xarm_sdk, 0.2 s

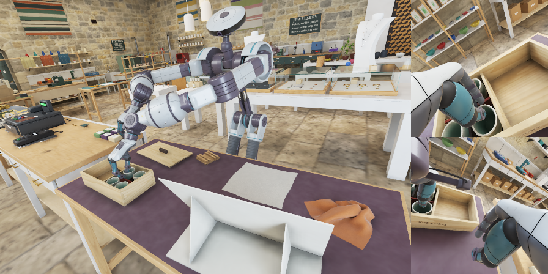R 752 -210 1014, 0 -1 -100, 94 -34 0, 24, tips 21 36 153, 29 80 154, 6 80 154. L 912 -43 913, -1 -5 -100, -99 -15 1, 9, tips 20 -42 153, 27 -72 156, 6 -70 154. Base. Camera 1232 878 1421, -64 -66 -39, -68 73 -11
right.set_servo_cartesian([752.2, -210.0, 1014.4, 179.8, 0.3, 70.2])
right.set_gripper_position(172)
right.move_thumb(21.3, 35.5, 153.0)
right.move_index(29.4, 79.8, 154.3)
right.move_middle(5.6, 80.3, 154.1)
left.set_servo_cartesian([911.9, -42.8, 912.5, 179.2, -2.7, -81.2])
left.set_gripper_position(61)
left.move_thumb(19.5, -42.0, 153.1)
left.move_index(27.2, -72.3, 155.7)
left.move_middle(5.7, -69.8, 153.7)
base.move(0.0, 0.0, 0.0)

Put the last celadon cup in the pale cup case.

right.set_servo_cartesian([752.2, -210.4, 1014.2, 179.8, 0.3, 70.2])
right.move_thumb(21.3, 35.6, 153.0)
right.move_index(29.4, 79.7, 154.3)
right.move_middle(5.7, 79.7, 154.2)
left.set_servo_cartesian([912.3, -42.8, 912.2, 179.2, -2.8, -81.2])
left.set_gripper_position(152)
left.move_thumb(21.5, -38.0, 153.1)
left.move_index(29.2, -77.3, 154.7)
left.move_middle(5.7, -81.8, 153.7)
base.move(0.1, 0.0, 0.0)
